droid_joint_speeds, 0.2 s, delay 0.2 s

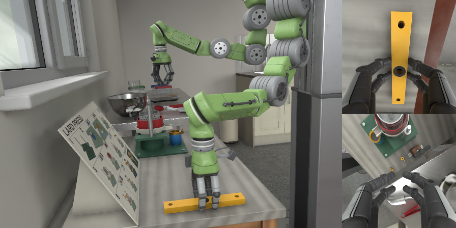R joints 0 5 88 25 109 160 133, 551 -200 285, 0 0 -100, 91 -41 0, 15, tips 18 -15 146, 18 16 146, -18 16 147, -18 -16 147. L joints 41 -2 39 58 141 117 18, 407 484 15, 0 0 -100, -15 99 0, 30, tips 18 24 147, 18 -22 146, -18 -22 147, -18 24 146. Torso joints 749. Base. Camera 445 1137 399, 6 -98 -21, -100 -4 -7

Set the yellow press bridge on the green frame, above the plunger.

[0.00, 0.00, 0.00, 0.00, 0.00, 0.00, 0.00, 0.88, 0.000, 0.000, 0.000, 0.000, 0.000, 0.000, 0.000, 0.000, 0.000, 0.000, 0.000, 0.000, -0.01, -0.04, 0.08, 0.02, -0.05, 0.09, -0.11, 0.90, 0.000, 0.000, 0.000, 0.000, 0.000, 0.000, 0.000, 0.000, 0.000, 0.000, 0.000, 0.000, 0.000, 0.000, 0.000, 0.00]
